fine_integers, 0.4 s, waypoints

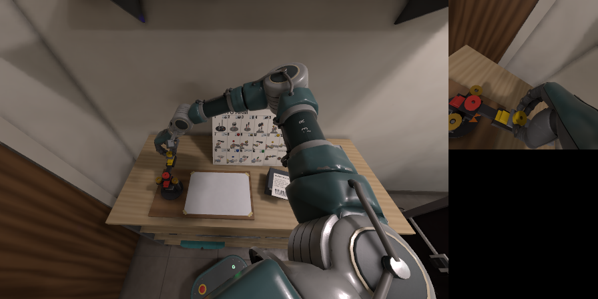R 597 -29 178, 1 0 -100, 61 79 0, 21, tips 16 29 124, 24 66 125, 6 66 125, -10 42 56, -22 42 51. Base. Head -29 50. Camera 122 -40 692, 56 -31 -77, -49 -87 0
59703,-2894,17769,10162,29657,9,2146,1615,2941,12390,2352,6582,12479,603,6592,12516,-999,4243,5589,-2194,4204,5100,0,0,0,-5070,8714

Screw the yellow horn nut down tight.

59780,-2919,17785,4487,31116,-63,2587,1515,2741,12390,2352,6782,12479,603,6892,12516,-1010,4221,5576,-2127,4122,5169,8,3,0,-5058,8721
